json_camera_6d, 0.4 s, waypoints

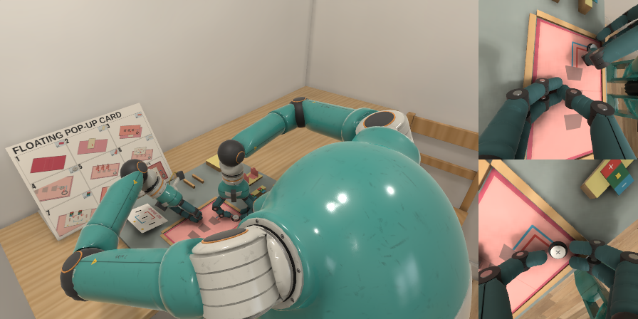R -11 176 938, 5 82 57, 100 -4 -1, 26, tips 0 -22 129, 12 21 130, -12 21 131. L -130 172 929, 63 59 50, 63 -1 -78, 0, tips 0 7 145, 12 -3 146, -12 -1 145. Base. Camera 1528, -3 -83 -55
{"right": {"position": [-0.011, 0.176, 0.938], "rotation": [-0.013, -0.565, 0.825, 0.999, -0.045, -0.015], "gripper": 0.026, "thumb": [0.000, -0.022, 0.129], "index": [0.012, 0.021, 0.130], "middle": [-0.012, 0.021, 0.131]}, "left": {"position": [-0.130, 0.172, 0.929], "rotation": [0.448, -0.810, 0.379, 0.631, -0.014, -0.776], "gripper": 0.000, "thumb": [0.000, 0.007, 0.145], "index": [0.012, -0.003, 0.146], "middle": [-0.012, -0.001, 0.145]}, "base": [0.000, 0.000, 0.000]}

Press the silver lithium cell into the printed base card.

{"right": {"position": [0.010, 0.170, 0.936], "rotation": [-0.014, -0.567, 0.823, 0.986, -0.144, -0.082], "gripper": 0.026, "thumb": [0.000, -0.022, 0.129], "index": [0.012, 0.022, 0.130], "middle": [-0.012, 0.021, 0.131]}, "left": {"position": [-0.129, 0.175, 0.930], "rotation": [0.448, -0.809, 0.379, 0.631, -0.013, -0.775], "gripper": 0.000, "thumb": [0.000, 0.004, 0.144], "index": [0.012, -0.001, 0.146], "middle": [-0.012, -0.002, 0.146]}, "base": [0.000, 0.000, 0.000]}
